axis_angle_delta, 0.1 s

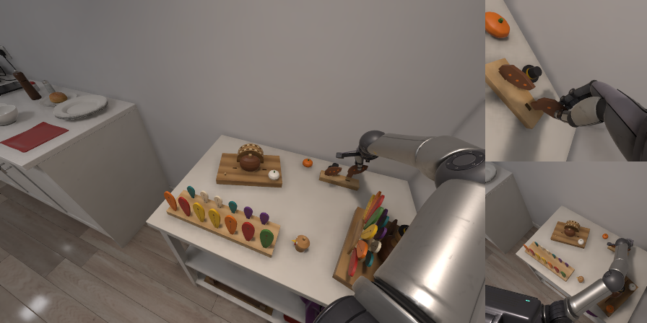R 408 -650 957, -19 -18 -97, 69 -73 0, 1, tips 13 33 105, 20 47 105, 6 47 106, -9 34 51. Base. Head -24 43. Camera 126 -38 1458, 67 -30 -68, -41 -91 0

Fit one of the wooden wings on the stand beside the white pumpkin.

position: 1.9 2.8 4.4; rotation: 0.04 -0.03 1.00 2.3; gripper: 0.0; thumb: 0.2 1.6 -0.6; index: -0.2 -0.7 -0.3; middle: -0.1 -0.9 -0.4; ring: 0.0 0.0 -0.1
